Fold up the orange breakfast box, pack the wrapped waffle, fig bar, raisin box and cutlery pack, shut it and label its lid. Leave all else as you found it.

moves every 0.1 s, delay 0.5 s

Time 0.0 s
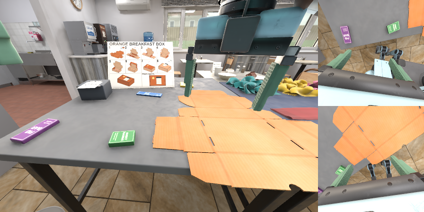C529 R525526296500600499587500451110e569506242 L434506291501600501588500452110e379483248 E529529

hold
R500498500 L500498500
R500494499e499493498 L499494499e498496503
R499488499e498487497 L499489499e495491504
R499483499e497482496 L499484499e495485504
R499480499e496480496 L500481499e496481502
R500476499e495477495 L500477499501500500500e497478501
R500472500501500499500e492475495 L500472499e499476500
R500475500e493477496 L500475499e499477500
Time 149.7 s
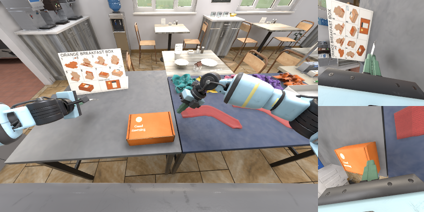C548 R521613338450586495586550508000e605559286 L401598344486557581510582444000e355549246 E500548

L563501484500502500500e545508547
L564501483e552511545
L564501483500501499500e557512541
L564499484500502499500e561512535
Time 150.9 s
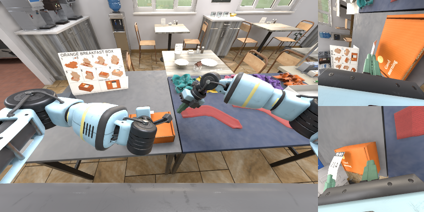C548 R521613338450586495586550508000e605559286 L483599324492557582506582443000e410560296 E500548

hold
R491501499 L499506499
R475502497 L498517497
R463503496 L497525494
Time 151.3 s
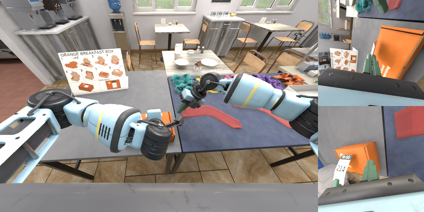C548 R521613338450586495586550508000e605559286 L489599322492557582506582443000e421562299 E500548

R460503496 L499525492
R460504496 L501523491
R461506496e473500512 L501522490
R461509496 L501521491
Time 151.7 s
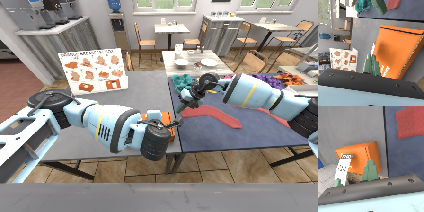C548 R518613338450586495586550508000e604559287 L489601322492557582505582443000e420562299 E500548

R461511497 L501520491
R470515497 L501516492
R486517499 L500507496
R498514500
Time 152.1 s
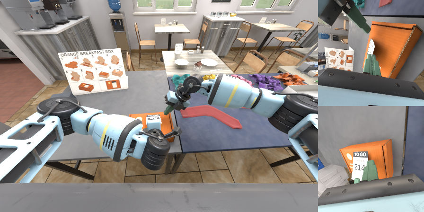C548 R501615336450587495586550508000e593561292 L489611319492557582505582443000e421568297 E500548

R501507500
hold
hold
R501505500 L500500499499500500516
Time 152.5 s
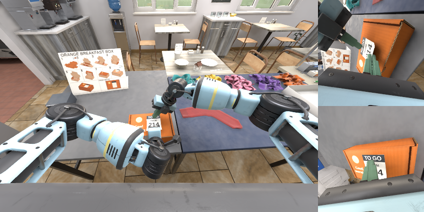C548 R487620334450587495586550508000e582563296 L489619315492557582505582443000e423574295 E500548

R501506500 L500499499
L500498499
R501504500 L500497498
R501498499 L498490489500499499500e503497502
